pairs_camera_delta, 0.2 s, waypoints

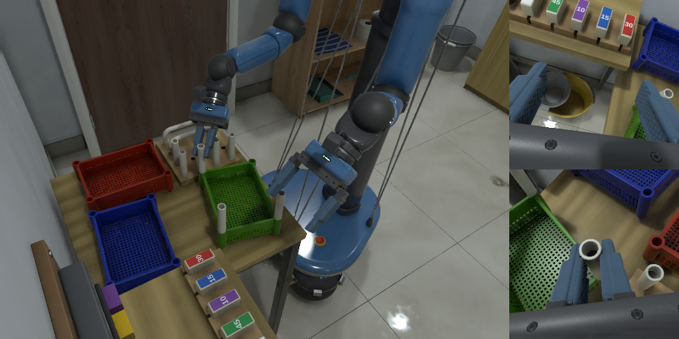R -135 -44 1004, -22 97 -8, -97 -21 12, 18. L 70 70 727, -63 77 9, -63 -58 51, 94. Base. Camera 1582, 6 -69 -72

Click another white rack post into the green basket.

R: position x=+0 y=+1 z=+1 rotation rx=+0.8 ry=+0.5 rz=+0.1 grip=+13 | L: position x=-1 y=+0 z=+0 | base forward=+0 left=+0 turn_left=+0.0
